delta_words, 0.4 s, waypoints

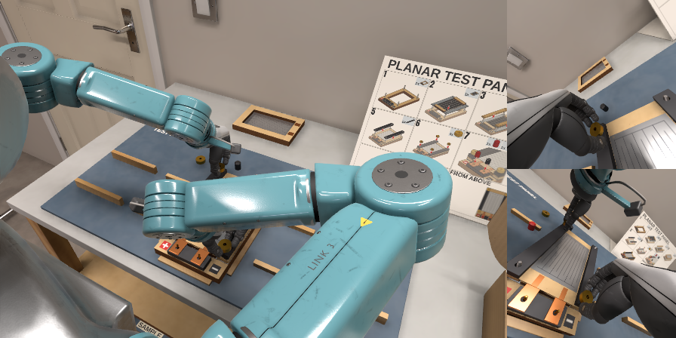R -52 546 397, 0 100 -1, 66 1 75, 18, tips 15 30 124, 24 64 125, 6 62 125. L -78 546 619, 0 100 0, -20 0 -98, 28, tips 16 -25 124, 24 -68 125, 6 -68 125. Base. Camera 614, 0 67 74, 100 0 0

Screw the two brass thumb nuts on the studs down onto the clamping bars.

R right 1 up 15 away 1 ccw 23 open 6t500497500i500504500m500502500 L right 0 cw 6 close 24t500494499i500504499m500507499 B500500500
